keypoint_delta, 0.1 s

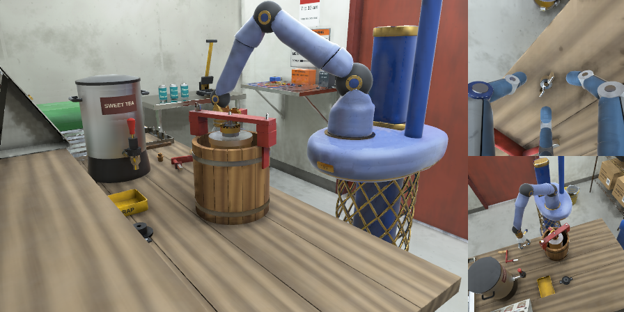R -53 451 1299, 0 100 -1, -65 0 -76, 64, tips 0 -39 147, 35 20 147, -35 20 146. Base. Camera 1266, -1 31 95, 100 2 0

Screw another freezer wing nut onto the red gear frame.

R501516500485501484513501516t500512500i490494500m510494500 B500500500
